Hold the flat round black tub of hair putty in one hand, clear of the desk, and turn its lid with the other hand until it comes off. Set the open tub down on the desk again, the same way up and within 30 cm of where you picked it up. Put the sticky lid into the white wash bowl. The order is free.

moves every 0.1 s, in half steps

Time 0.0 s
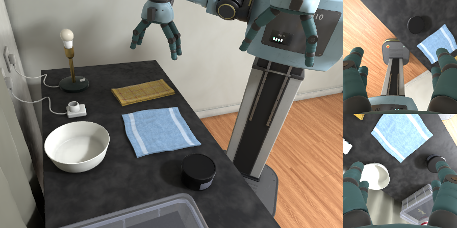C538 R495579428500600500592500462112t519434631i519566631m481566631r481434631e491546502 L559552376500600500408500538112t519566631i519434631m481434631r481566631e631513400

R503498502t500501500i500499500m500499500r500501500 L503500502
R508504496t500503501i500496501m500496501r500504501 L503510502497504505500
R514516488500498500500t500509503i500486504m500486504r500514504 L505528503492512511500
R523528477500496500500t500503501i500495502m500495502r500505502e497496480 L508550503489522519500
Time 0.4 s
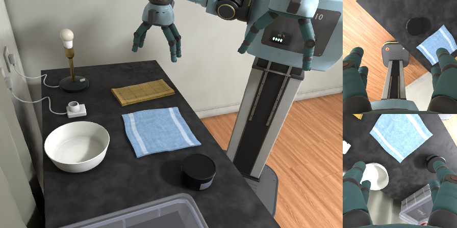C538 R496581427500600500593500462104t519439633i519559633m481559633r481441633e491545501 L559555376496600497409498542112t519566631i519434631m481434631r481566631e633512399

R531538470500494500500t500508502i500487503m500487503r500513503e496496475 L509568504486530527500
R537546462499494502500t500499499i500501499m500501499r500499499e495494469 L510580507484536533500
R539552456499492502500t500504501i500493501m500493501r500507501e495490462 L509586509482542536500
R543558454500492500500t500494498i500510497m500510497r500490497 L509590509483544537500
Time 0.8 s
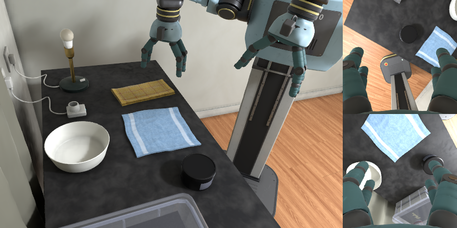C538 R502590420500600500594500466096t519442633i519554634m481554634r481446634e490544496 L559570377476596490423487563112t519566631i519434631m481434631r481566631e647510393

R544560453498492499500t500495498i500509497m500509497r500491497 L509590509483544537500
R545562451498492499500e498492444 L509590509485544538500
R545562451497492500500e500498438 L507590507485544538500
R547562452499492502500e502496435 L507594507487544540500
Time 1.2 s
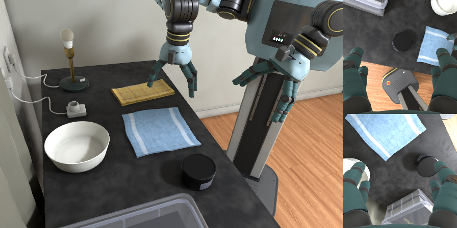C538 R510601411500600500596500471111t519437631i519563631m481563631r481437631e489542485 L560586378451587491447479582112t519566631i519434631m481434631r481566631e659515386

R545560451497492500500e507492431 L508596506488544541500
R545560451498492499500 L508600506488542541500
R545560451498492499500 L509602504489540543500e526578460
R544562453500492500500 L507608507487538545500e539626449
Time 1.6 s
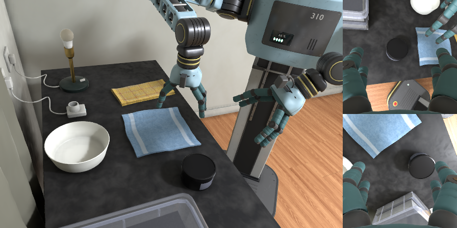C538 R518613402500600501597500476111t519436631i519564631m481564631r481436631e491540473 L560604379429571501477476594112t519566631i519434631m481434631r481566631e665526379

R542562451497492500500 L507614507488536548500e558674450
R543560450497492500500 L507620507487530550500
R543560450497492500500 L508626503486522551500
R544558453499492502500 L505630503484514553500
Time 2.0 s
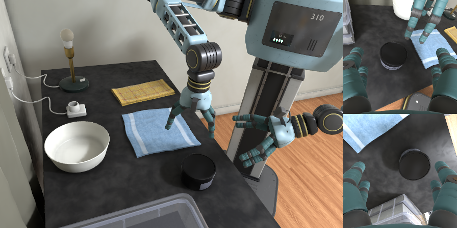C538 R526624393500600500598500481111t519436631i519564631m481564631r481436631e495542460 L559624381412547511502480598112t519566631i519434631m481434631r481566631e675559372

R540558455499492502500 L502632501483508552500
R537552458497492500500 L496628502481502548500
R531546463497494500500 L489618502479496544500
R527536470498494499500 L485600504482494536500
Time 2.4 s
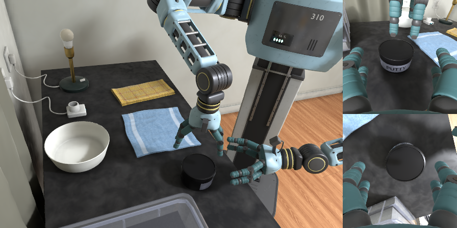C538 R532634385500600500599500485111t519436631i519564631m481564631r481436631e500547448 L557645381403520510509493599112t519566631i519434631m481434631r481566631e676590381

R521528478 L483578503485492528500
R515518486 L487550501490494517500
R507508493 L494526501
hold
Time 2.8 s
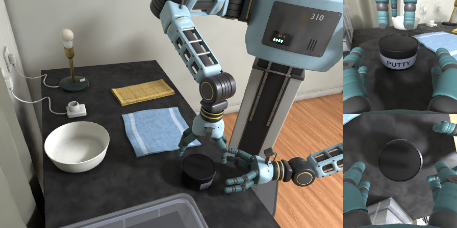C538 R535637382500600500599500487111t519436631i519564631m481564631r481436631e503549444 L555653381401510507507500600112t519566631i519434631m481434631r481566631e670601388

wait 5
R500498503
hold
R500498503
hold
hold
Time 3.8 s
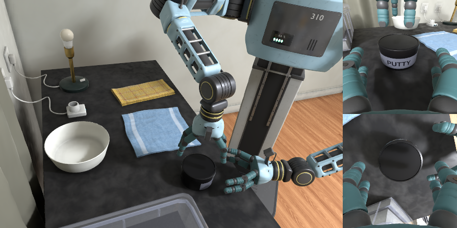C538 R534637382500600500599500487111t519436631i519564631m481564631r481436631e502549444 L555653381401511506506500600112t519566631i519434631m481434631r481566631e670601388

L479506502
L453512503
L430518504
L419520506
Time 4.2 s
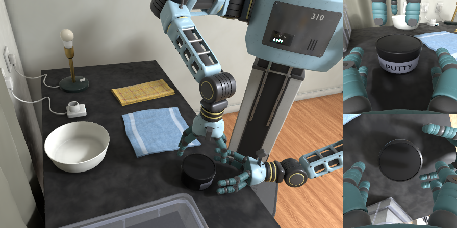C538 R534637382500600500599500487111t519436631i519564631m481564631r481436631e502549444 L548655381401510507507500600112t519566631i519434631m481434631r481566631e663603389

L427520506
L442516505
L468508504e452498515
Le475496507
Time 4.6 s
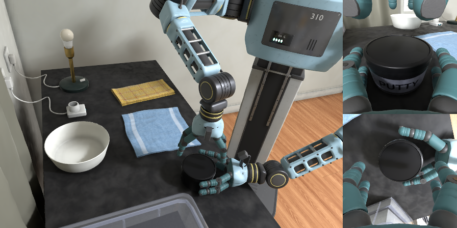C538 R534637382500600500599500487111t519436631i519564631m481564631r481436631e502549444 L537658382401510507507500600112t519566631i519434631m481434631r481566631e649604393

hold
hold
L502498501
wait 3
L503498502
hold
hold
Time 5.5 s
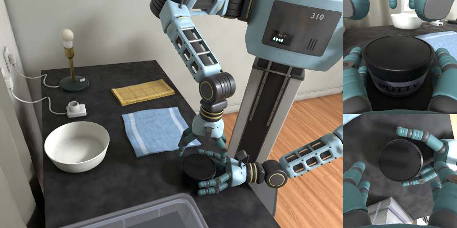C538 R534637382500600500599500487111t519436631i519564631m481564631r481436631e502549444 L537658382401511506506500600112t519566631i519434631m481434631r481566631e649604394

hold
Lt500495500i500505500m500505500r500495500
hold
Lt500495500i500505500m500505500r500495500
Lt500495500i500505500m500505500r500495500
Lt500495500i500499500m500505500r500495500
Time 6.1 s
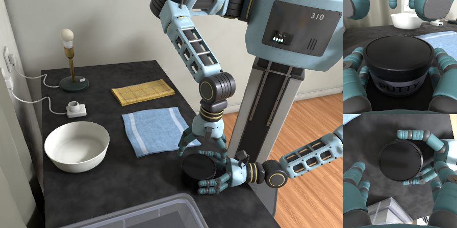C538 R534637382500600500599500487111t519436631i519564631m481564631r481436631e502549444 L537658382401511506506500600105t519560631i519439631m481440631r481560631e649604394

Lt500495500r500495500
Lt500501500m500504500r500496500
Lm500499500r500496500
Lr500496500
Lm500499500r500496500
